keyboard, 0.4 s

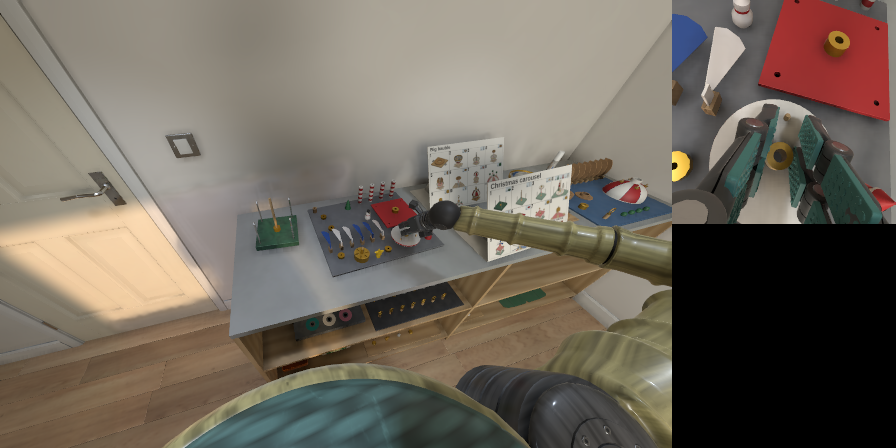R 279 612 642, -18 79 59, 96 0 30, 21. Base. Head -21 42. Camera 1488, 0 68 74, 100 0 0

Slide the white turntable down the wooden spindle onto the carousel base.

> a61 r64 w8 e1 x9
